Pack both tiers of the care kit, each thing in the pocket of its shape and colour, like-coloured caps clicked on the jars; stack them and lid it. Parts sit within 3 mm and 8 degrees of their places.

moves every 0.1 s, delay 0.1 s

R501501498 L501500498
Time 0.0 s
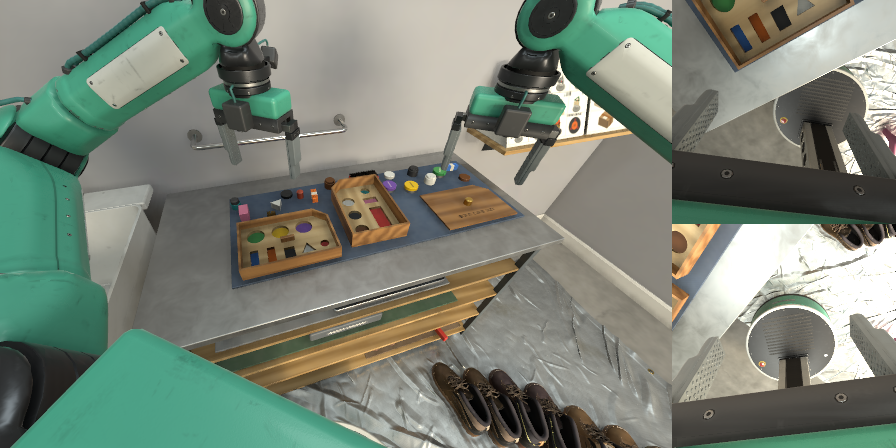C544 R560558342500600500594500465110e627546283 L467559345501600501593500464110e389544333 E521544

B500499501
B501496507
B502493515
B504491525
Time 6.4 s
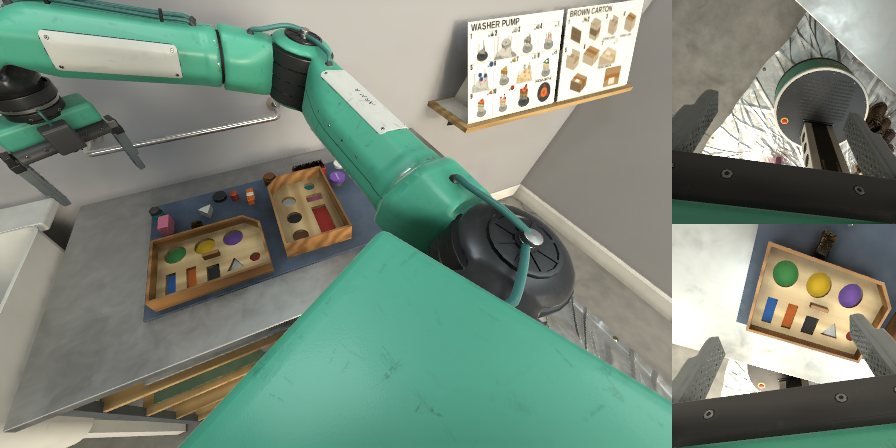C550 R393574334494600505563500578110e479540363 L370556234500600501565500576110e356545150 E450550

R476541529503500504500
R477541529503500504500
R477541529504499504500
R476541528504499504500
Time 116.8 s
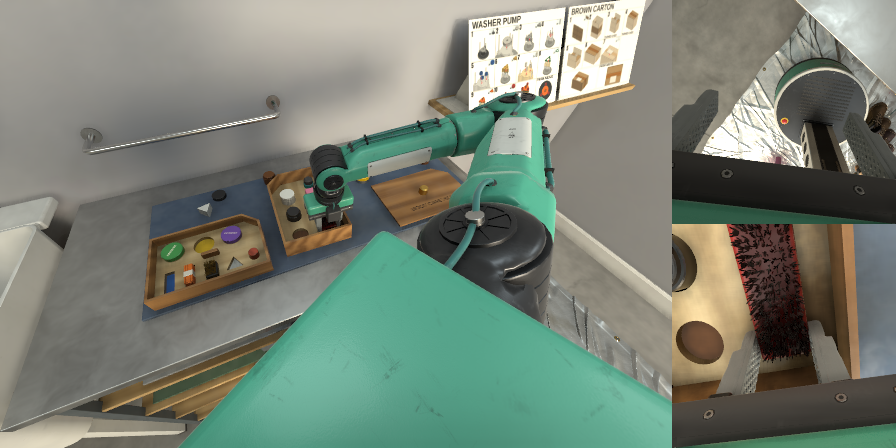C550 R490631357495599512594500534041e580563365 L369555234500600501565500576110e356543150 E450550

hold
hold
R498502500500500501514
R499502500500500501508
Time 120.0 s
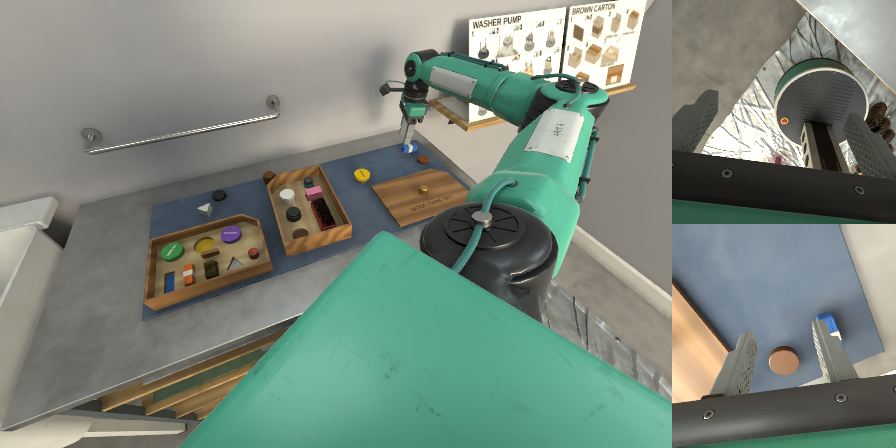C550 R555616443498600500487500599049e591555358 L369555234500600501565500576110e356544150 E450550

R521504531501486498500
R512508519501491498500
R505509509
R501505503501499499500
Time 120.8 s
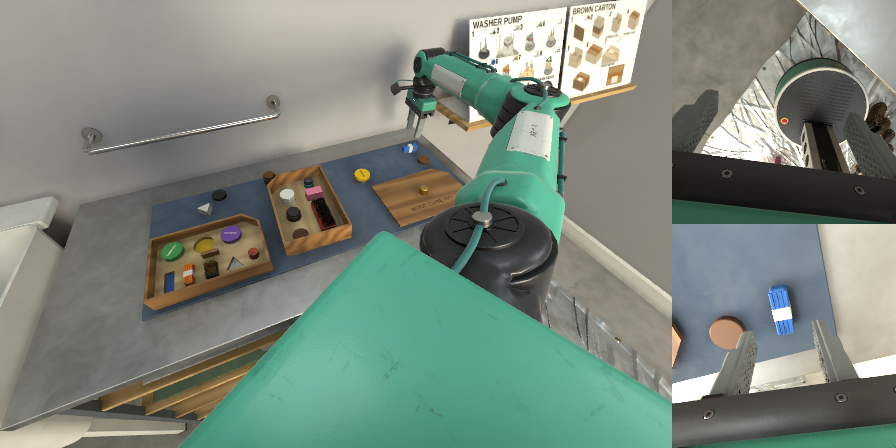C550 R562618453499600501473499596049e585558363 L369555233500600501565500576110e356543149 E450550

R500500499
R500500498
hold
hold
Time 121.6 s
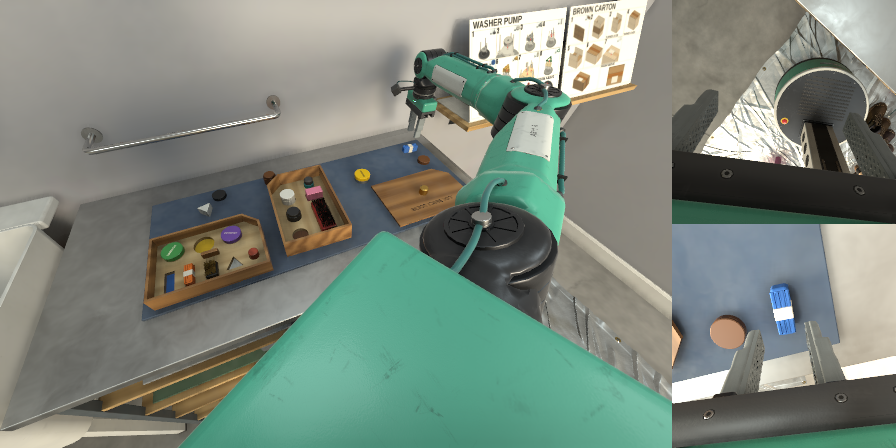C550 R563620453499600500472500596036e585559363 L369555233500600501565500576110e356543149 E450550

R499514499
R498515500
R498515500
R499517499500499500500
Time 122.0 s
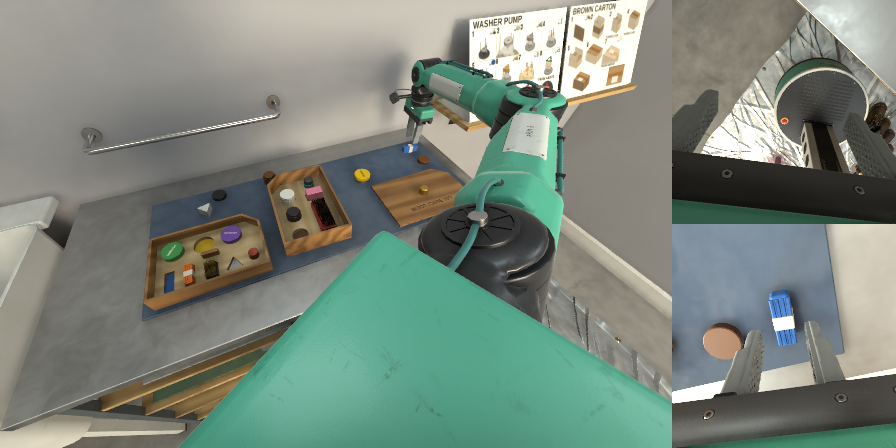C550 R563626453500600500471500596036e584560363 L369555233500600501565500576110e356543149 E450550

R499518499
R499516500e498501502
R498512500e498498502
R498506500e499499500
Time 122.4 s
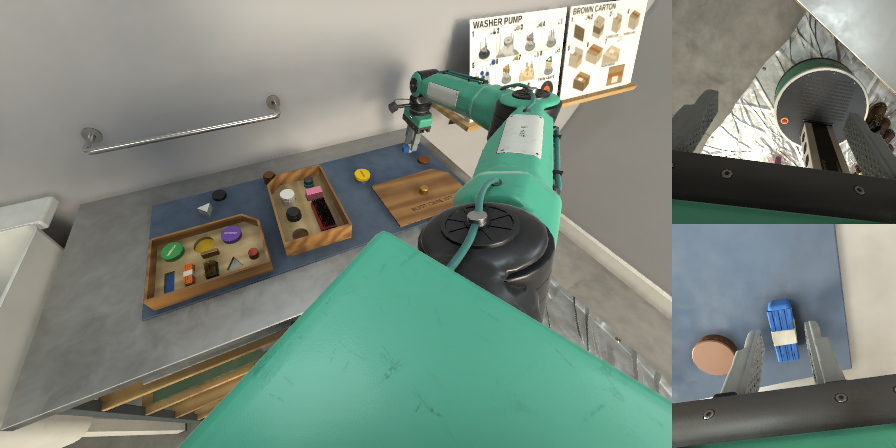C550 R563633453500600500471500596036e583560364 L369555233500600501565500576110e356543149 E450550

hold
R499501499
hold
hold
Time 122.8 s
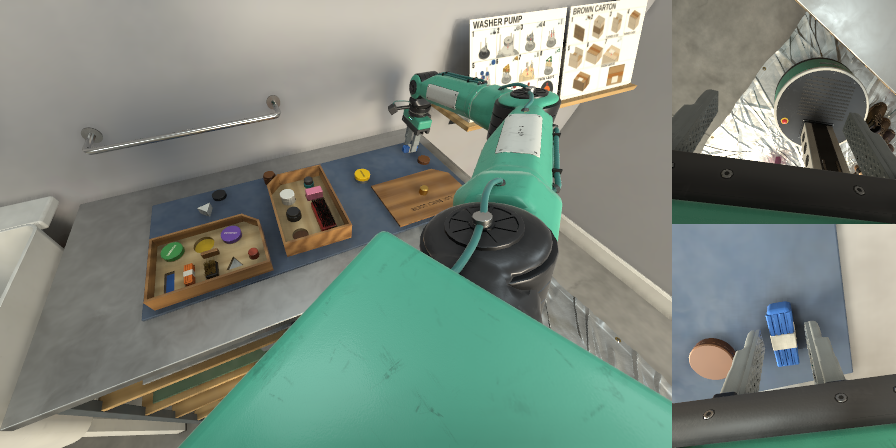C550 R563633453500600500471500596036e583560364 L369555233500600501565500576110e356543149 E450550

hold
hold
R499501499
hold
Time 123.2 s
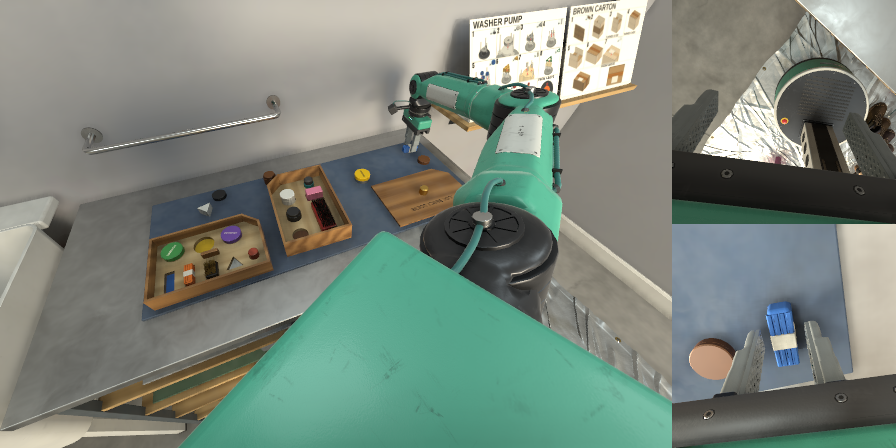C550 R563633453500600500471500596036e583560364 L369555233500600501565500576110e356543149 E450550

hold
hold
R499500499500500500472
hold
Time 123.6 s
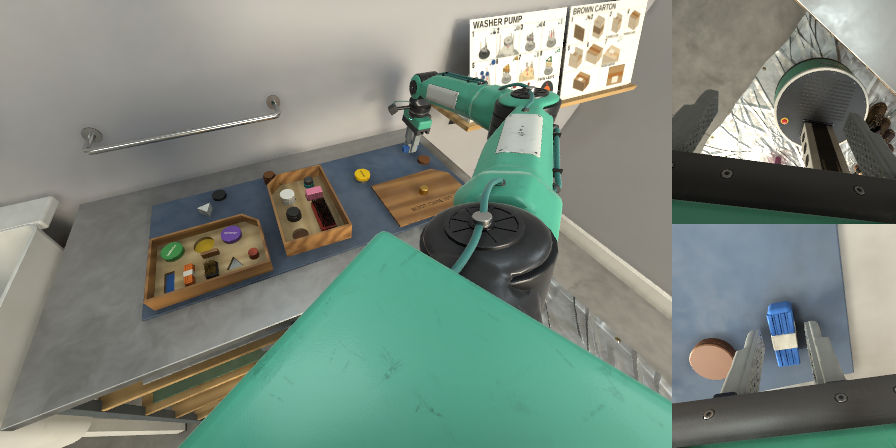C550 R563633452500600500471500596030e583560363 L369555233500600501565500576110e356543149 E450550

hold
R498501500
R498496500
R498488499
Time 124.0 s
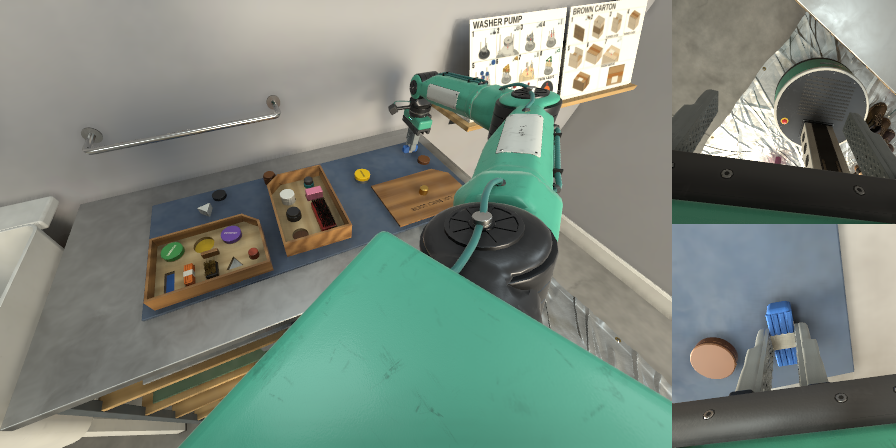C550 R563633452500600500471500596019e583560363 L369555233500600501565500576110e356543149 E450550

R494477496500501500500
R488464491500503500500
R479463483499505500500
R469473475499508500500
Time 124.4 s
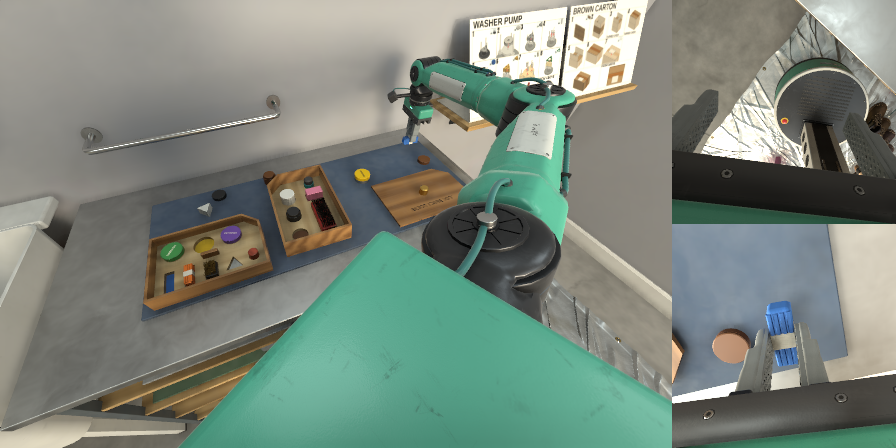C550 R558619448500600500475500597020e588557361 L369555233500600501565500576110e356543149 E450550

R462485470500510500500
R458495467500510500500
R457500465499510500500
R456501465499511500500
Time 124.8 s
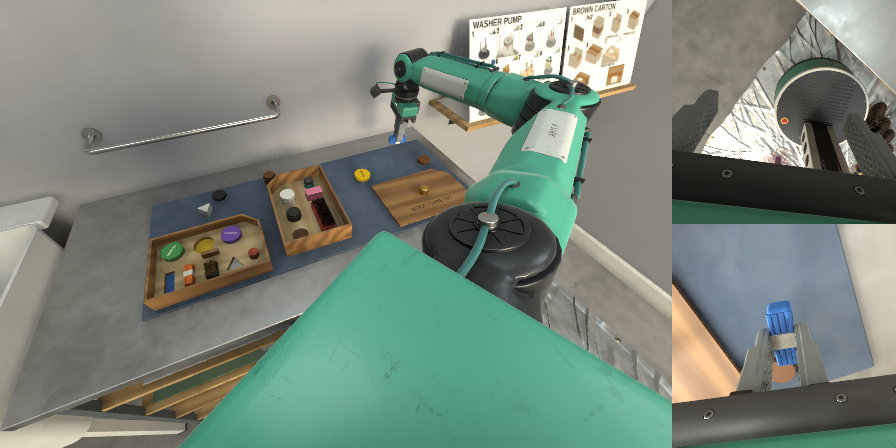C550 R541615434500600501489499599019e592555357 L369555233500600501565500576110e356543150 E450550

R456502465499511501500
R456502465499511501500
R456502465499511500500
R456502465499510500500
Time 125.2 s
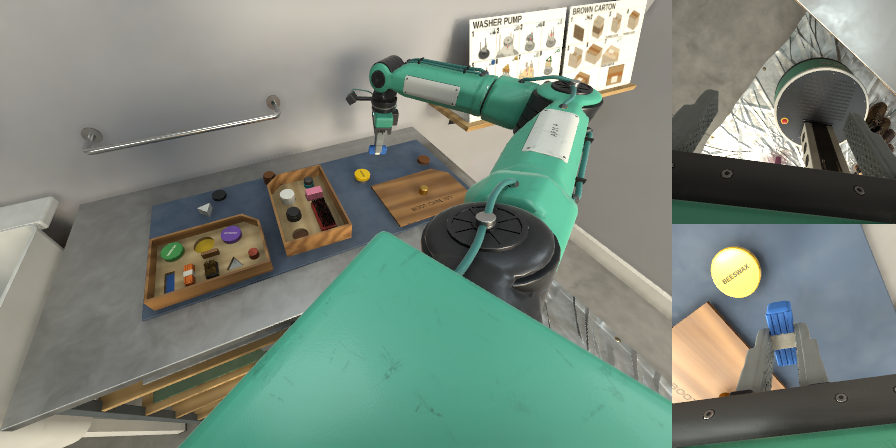C550 R523614419500600500506500600019e591555358 L369555233500600501565500576110e356543150 E450550

R457502465499510500500
R457502465499511500500
R457502465499511500500
R456501466500510501500
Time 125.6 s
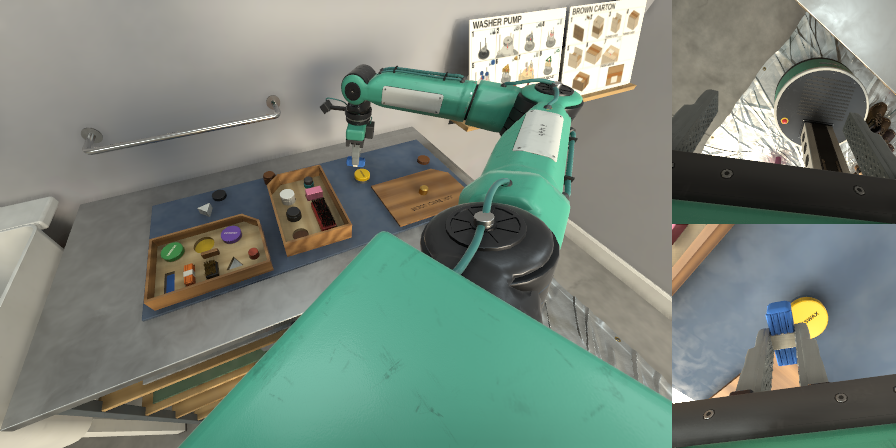C550 R505615404501600500522500597019e586558362 L369555233500600501565500576110e356543150 E450550

R457501466500510501500e487503509
R457502465499511500500e485501510
R457501465499511500500
R457501466500510500500
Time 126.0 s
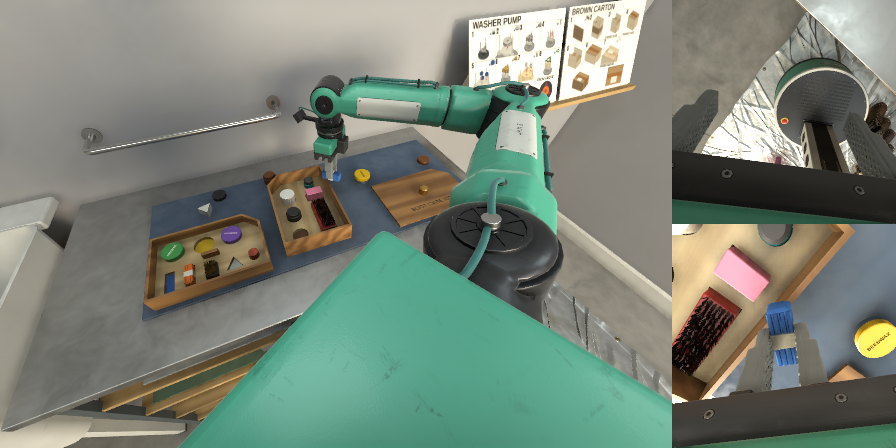C550 R487615388500600500538500593019e575560368 L369555234500600501565500576110e356544150 E450550

R457502466500510500500
R457502466499511500500
R458501466499511500500
R457501465500511500500e469503510
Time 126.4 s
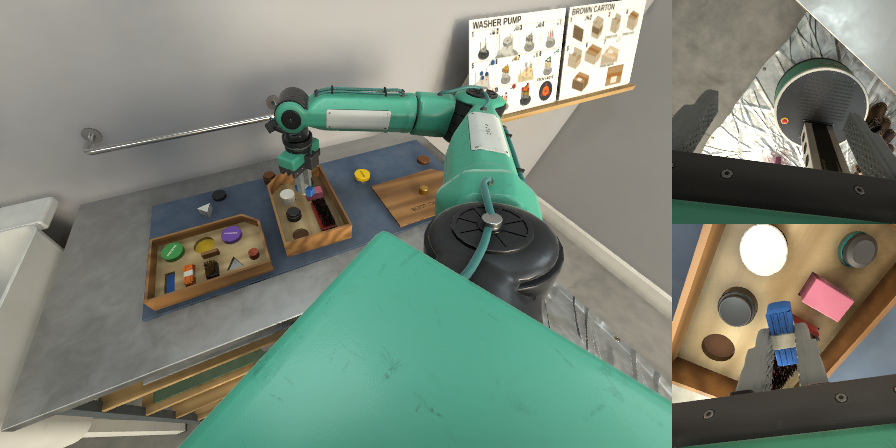C550 R469615373500600499552500585019e559565374 L369555234500600501565500576110e356543150 E450550

R457501465500510500500e466502509
R457501466500510500500e465505507
R457501466500511501500
R458502466500511501500
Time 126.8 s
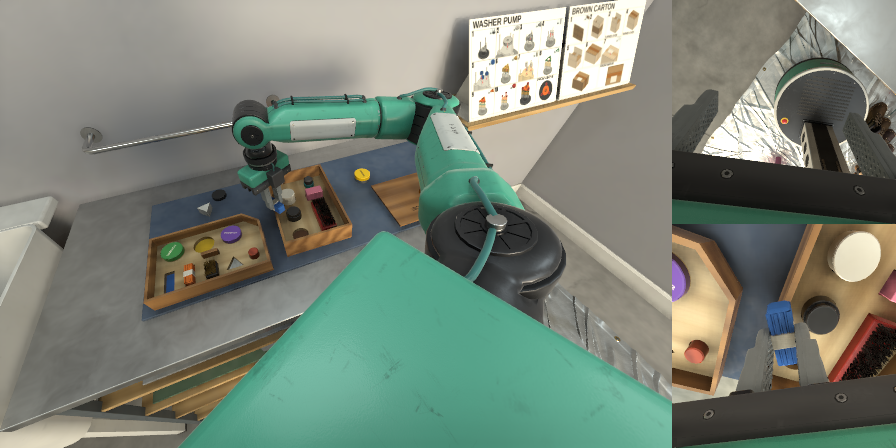C550 R451615358500600500565500576019e539568378 L369555234500600501565500576110e356543150 E450550

R458502465500510500500
R457501465500510500500
R457501466500511500500
R457501466499511500500e458501494
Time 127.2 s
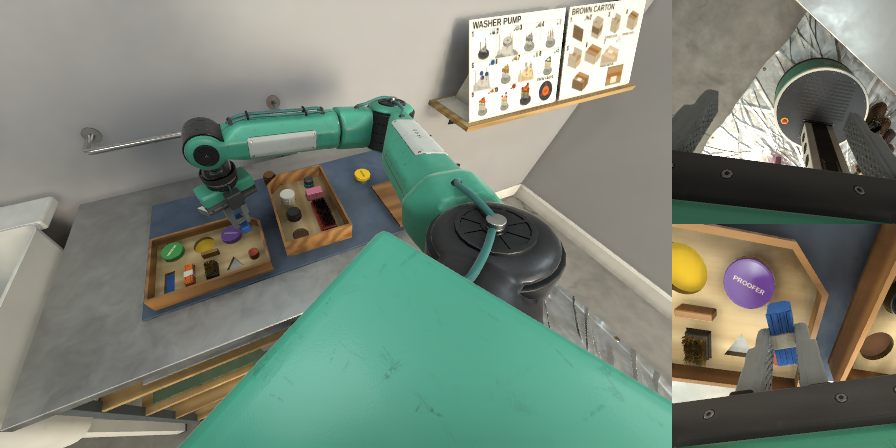C550 R433615342500600500577500564019e516571377 L369555234500600501565500576110e356543150 E450550

R457501466499510501500e459499492
R457501466500510501500
R458502466500510500500
R458503466500511500500
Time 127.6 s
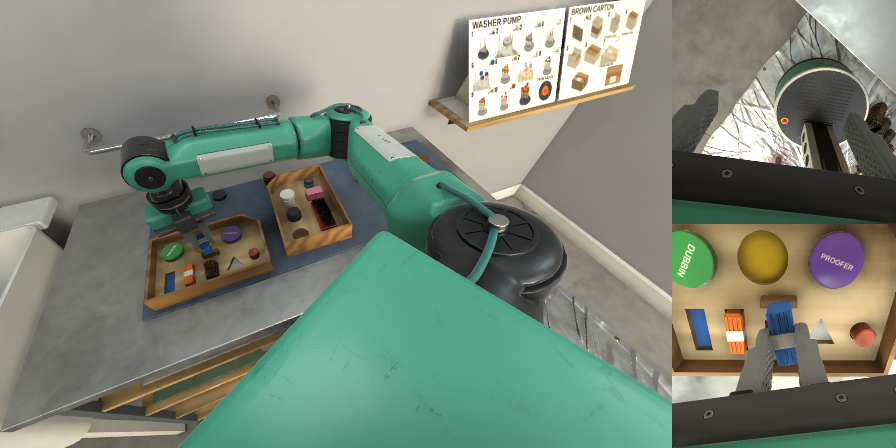C550 R415615327500600499586500551019e494573371 L369555234500600501565500576110e357543150 E450550

R459509467500510501500
R462518470500509501500
R472523478500507501500e480507487
R485523488
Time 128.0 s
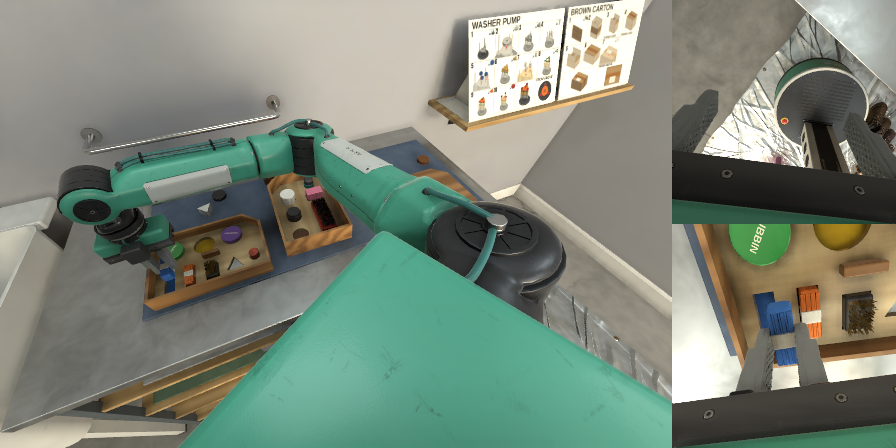C550 R400621314500600499592500539019e478576362 L370555234500600501565500576110e357543150 E450550

R494517497500501500500
hold
R499503500500500500500
hold
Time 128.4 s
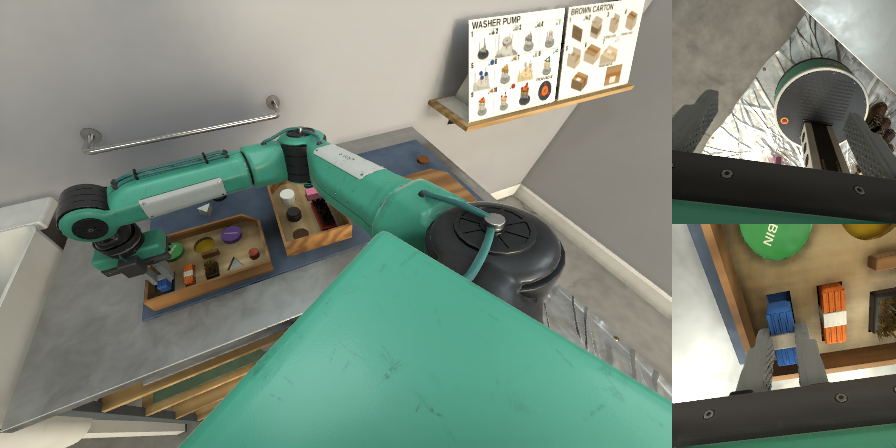C550 R399625313500600499593501538019e477578360 L370555234500600501565500576110e357543150 E450550

hold
hold
hold
hold
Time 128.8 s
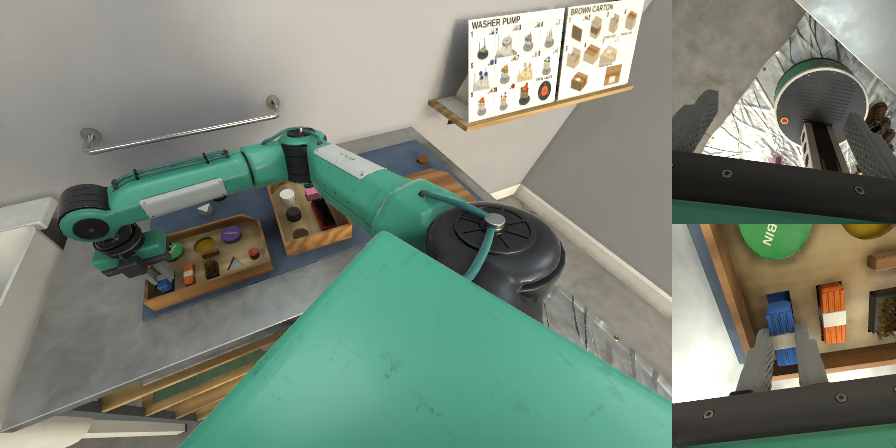C550 R399625313500600499593501538019e477578361 L370555234500600501565500576110e357543150 E450550

R497502501
R496502502
R496502502
hold
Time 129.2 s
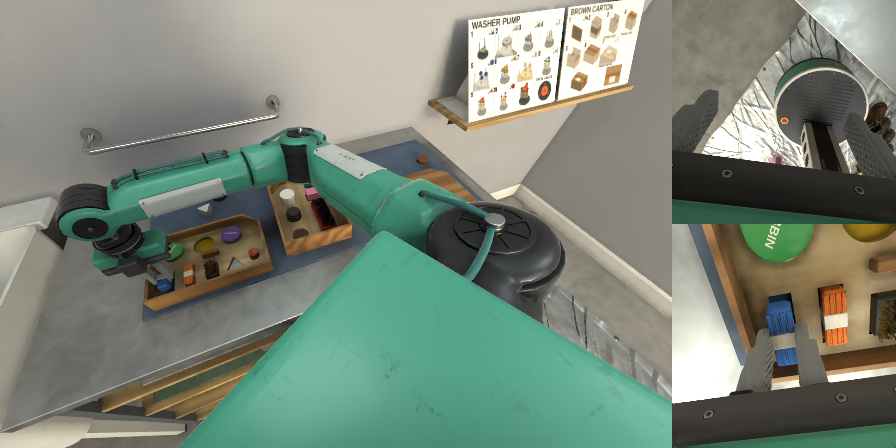C550 R398625314500600499593501538019e477578360 L370555234500600501565500576110e357543150 E450550

hold
R499502500
R499503500
R500505500
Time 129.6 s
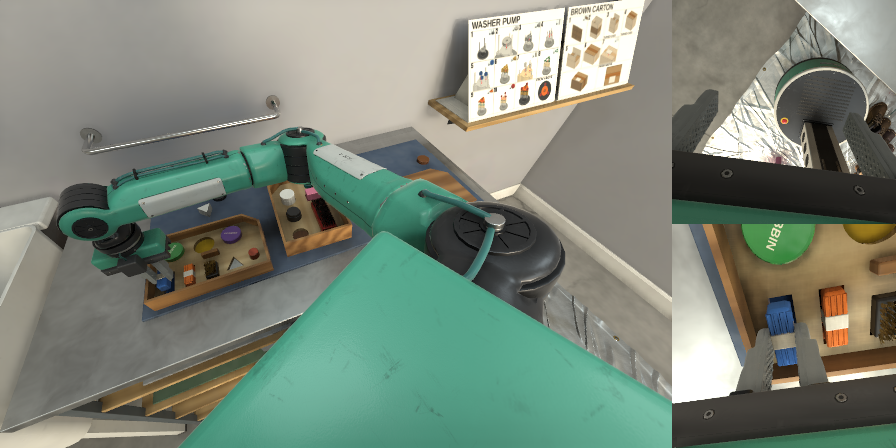C550 R398625314500600499593501538019e477578360 L370555234500600501565500576110e357543150 E450550

R499506499
R499507500
R498508500
R498508500
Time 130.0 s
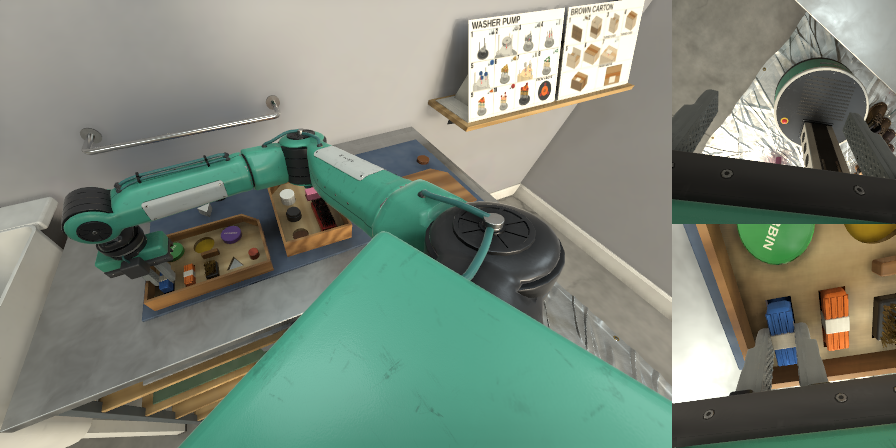C550 R399627314500600499593501538019e477579360 L370555234500600501565500576110e357543150 E450550

R498508500
R499508500
R499506500
hold
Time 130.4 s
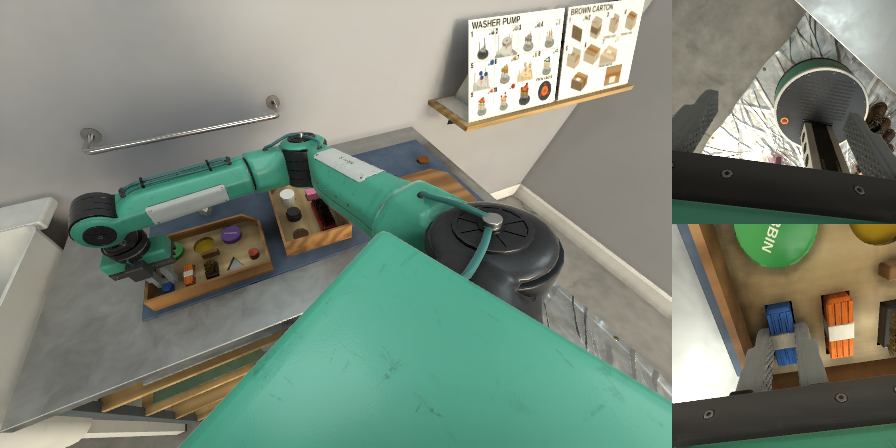C550 R399630314500600499593501538019e478581360 L370555234500600501565500576110e357543150 E450550

hold
R499503500500500500514
R499503500500500500508
hold
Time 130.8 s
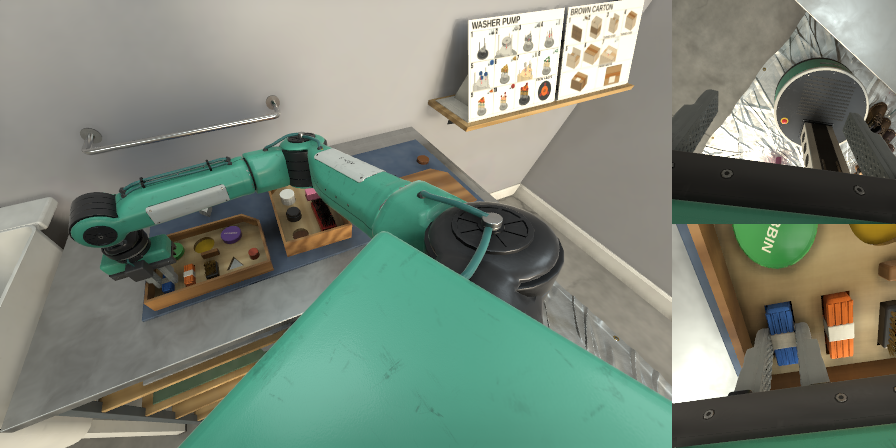C550 R399630314500600499593501538027e478581360 L370555234500600501565500576110e357543150 E450550

hold
R498498500
R498491500
R498485508500497500500
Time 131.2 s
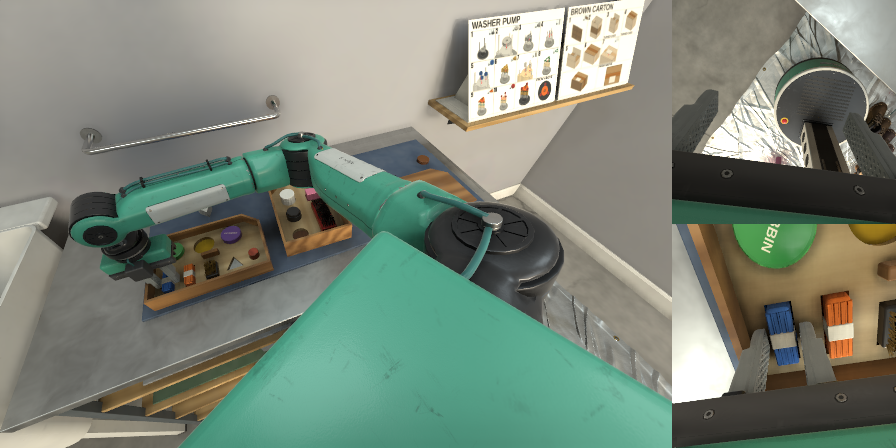C550 R399628314500600499593501538027e478580360 L370555234500600501565500576110e357543150 E450550

R499482521500492500500
R499486534500488500500
R499493542500485499500
R499497546501483499500e522486515
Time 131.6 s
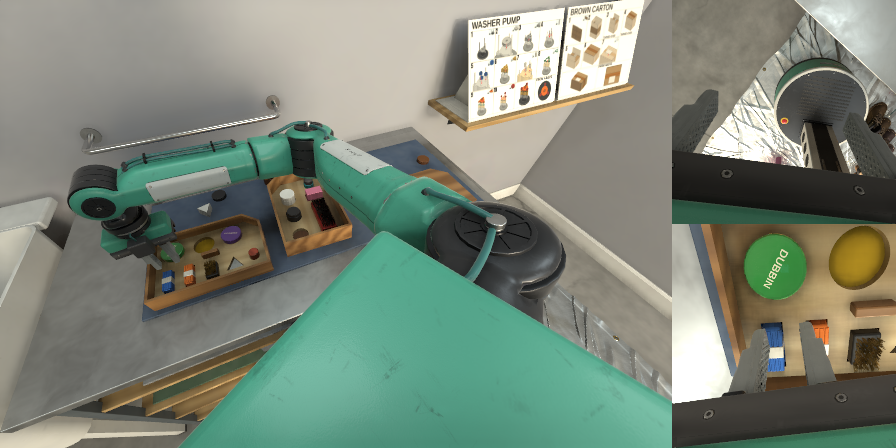C550 R399622327500600499585501553027e482575364 L370555234500600501565500576110e357543150 E450550

R499498546501483500500
R499498546500483500500
R499498547500483500500
R498498547500483500500
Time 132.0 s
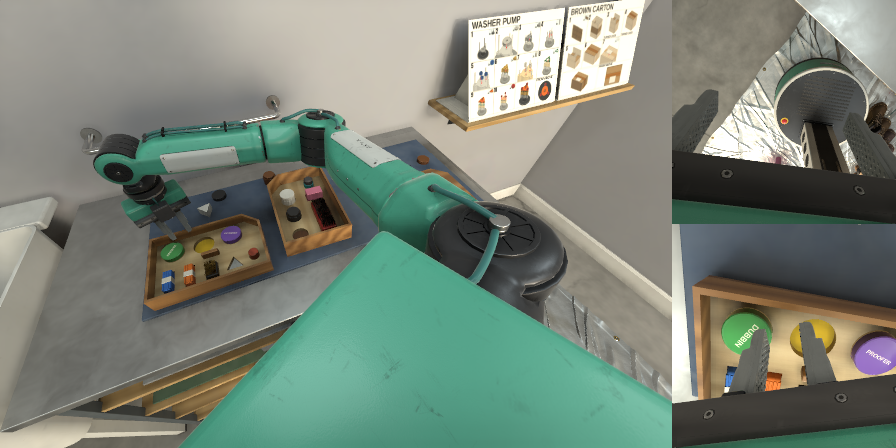C550 R399620348500600499568501573027e487572368 L370555234500600501565500576110e357543150 E450550

R499499546501483500500
R499499545501484500500
R499498544501484500500
R499498537500486500500
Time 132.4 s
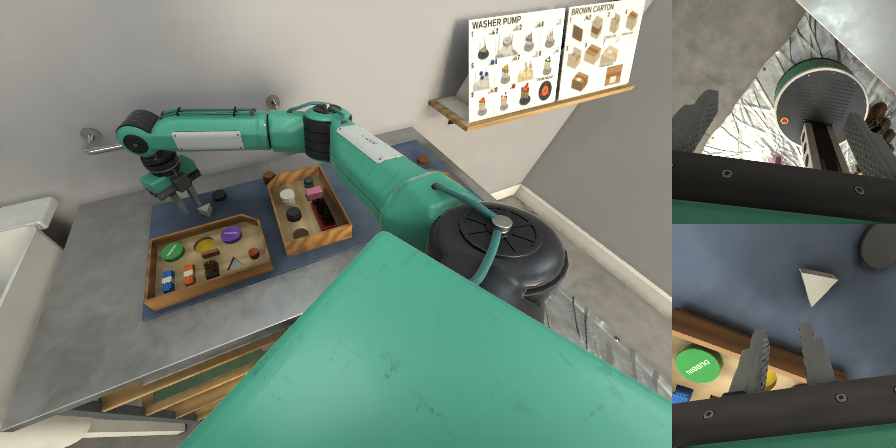C550 R399619368500600499548501588027e490569369 L370555234500600501565500576110e357543150 E450550

R499500526500491500500e508491505
R498501515501495500500
hold
hold
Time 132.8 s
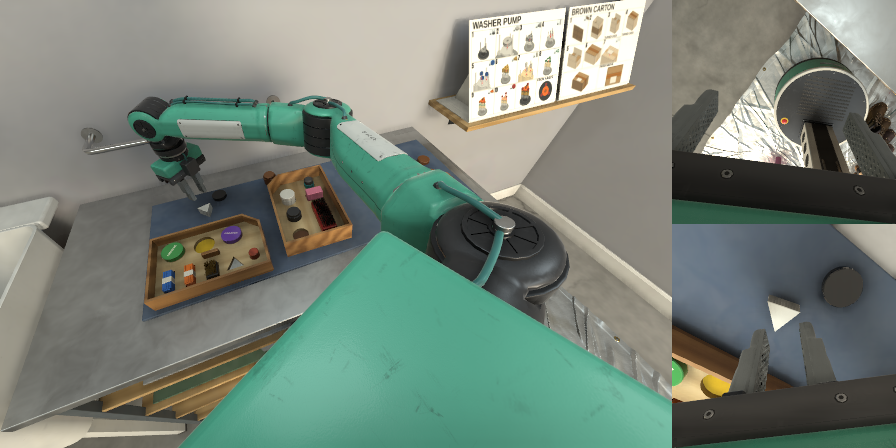C550 R399618375500600500539500592027e489567369 L369555234500600501565500576110e357543150 E450550

hold
hold
hold
R499502501
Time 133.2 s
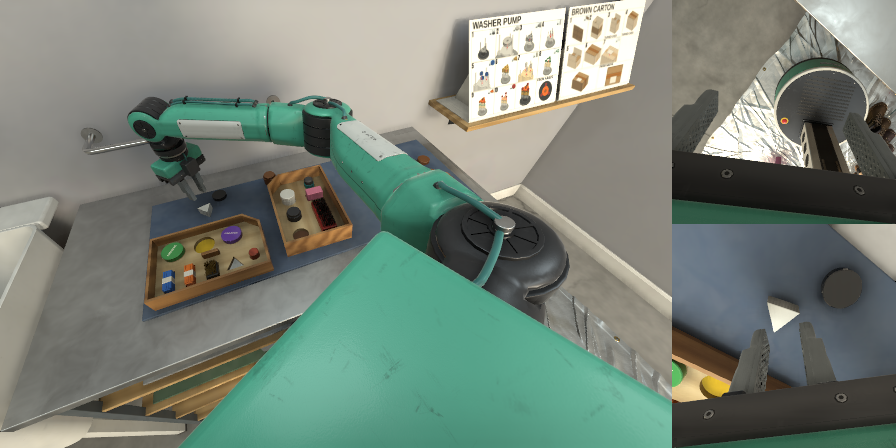C550 R399618375500600500540500592027e490567369 L370555234500600501565500576110e357543150 E450550

hold
hold
R499501500
hold
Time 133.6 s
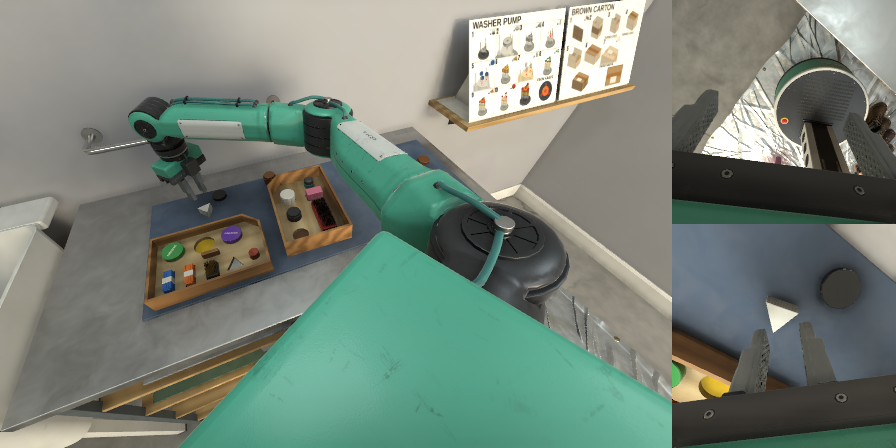C550 R399618375500600500540500592027e490567369 L370555234500600501565500576110e357543150 E450550

R498502500500500500522
R498506500
R499510500
R499513500
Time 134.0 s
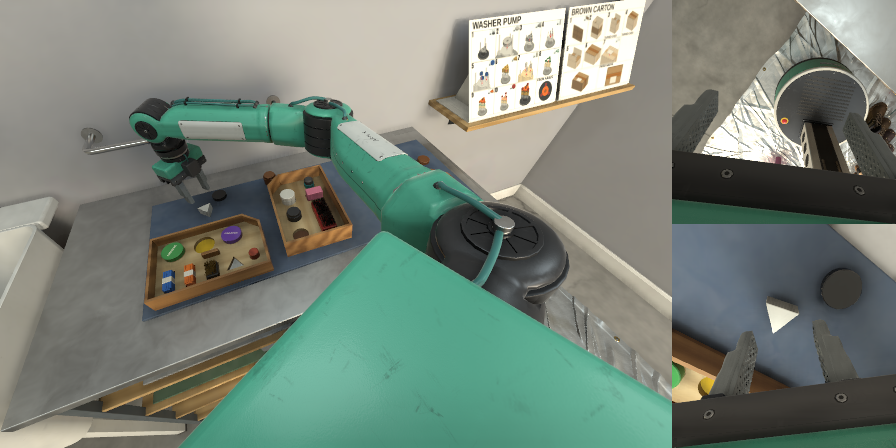C550 R399620375499600500540500592049e490568369 L370555234500600501565500576110e357543150 E450550

R499515499
R499516500
R499516500
R499517500
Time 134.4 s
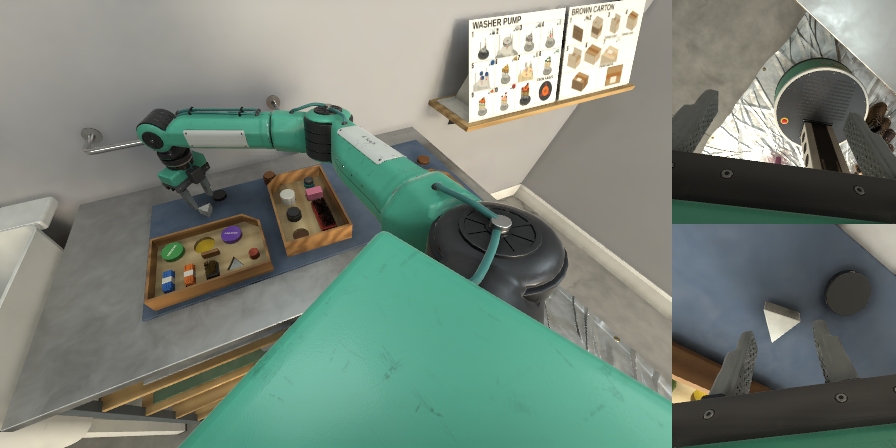C550 R399626375499600500540500592049e490571369 L370555234500600501565500576110e357543150 E450550

R499519500500500499500
R498517501
R498513500
R498507500
